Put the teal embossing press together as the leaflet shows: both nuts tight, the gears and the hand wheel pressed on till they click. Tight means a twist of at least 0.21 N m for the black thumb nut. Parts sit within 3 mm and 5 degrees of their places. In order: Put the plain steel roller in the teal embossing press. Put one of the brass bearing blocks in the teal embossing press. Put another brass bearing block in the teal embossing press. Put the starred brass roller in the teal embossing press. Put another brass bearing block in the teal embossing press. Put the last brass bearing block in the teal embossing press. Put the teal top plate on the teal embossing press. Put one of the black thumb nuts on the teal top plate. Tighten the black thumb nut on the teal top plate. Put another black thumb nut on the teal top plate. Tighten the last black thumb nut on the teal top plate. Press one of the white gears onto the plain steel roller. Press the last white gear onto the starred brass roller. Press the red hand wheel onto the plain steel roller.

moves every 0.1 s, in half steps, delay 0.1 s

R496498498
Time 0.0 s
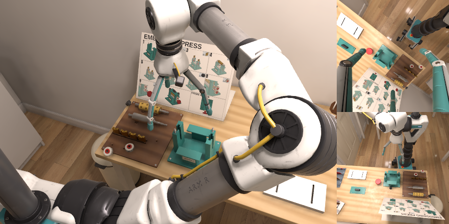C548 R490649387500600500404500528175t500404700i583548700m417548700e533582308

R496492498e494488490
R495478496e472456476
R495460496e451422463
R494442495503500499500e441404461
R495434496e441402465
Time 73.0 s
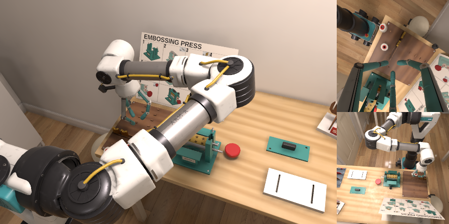C548 R444704425501600499540500591030t500479699i519510699m481511699e519616377

R414568523
R445560514
R472552507
R490534502
hold
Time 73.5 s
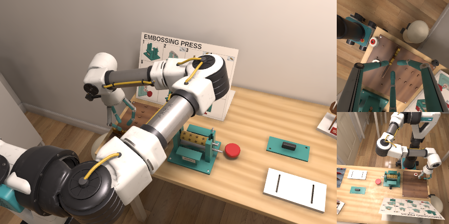C548 R433717428500600500540500592030t500479699i519510699m481511699e511624385

hold
hold
R497510496
R498522495
R498534495
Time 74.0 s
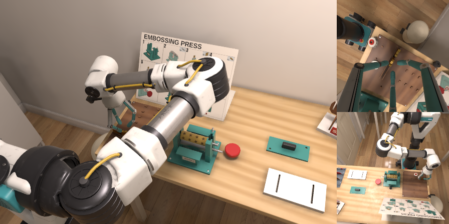C548 R433719428500600500540500592030t500479699i519510699m481511699e511625385

R497536496e496516503
R496534498
R498528499
R498516499
hold
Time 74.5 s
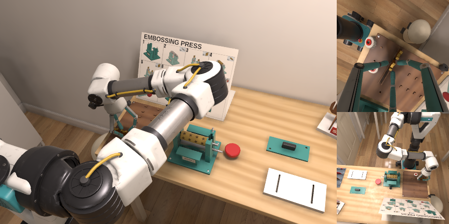C548 R433726428500600500540500592030t500479699i519510699m481511699e510629386

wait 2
Rt500503500i498500500m501499500
Rt500508500i493497500m506496500
Rt500511500i490495500m509495500
Rt500505500i491495500m509495500
Rt500504500i497498500m504498500
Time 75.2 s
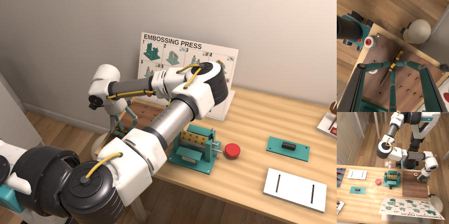C548 R433727428500600500540500592013t500488700i511507699m488507699e510629386

Rt500502499i500499500m500499500
Rt500518493i483489492m517489492
Rt500531485i465479480m534479480
Rt500535483i463476476m537476477
Rt500532485i470477481m530478481
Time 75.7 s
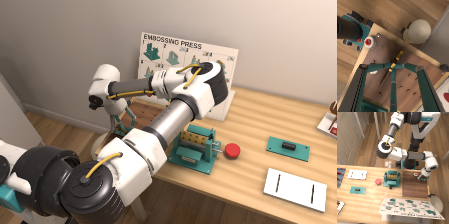C548 R433727428500600500540500592002t500491698i503506697m496506697e510629386

Rt500529487i472477482m528477482
Ri470479481m530479481
Rt500528487
Rm530479482
Ri471479482
R498488499500498500500i470479481
R498468499
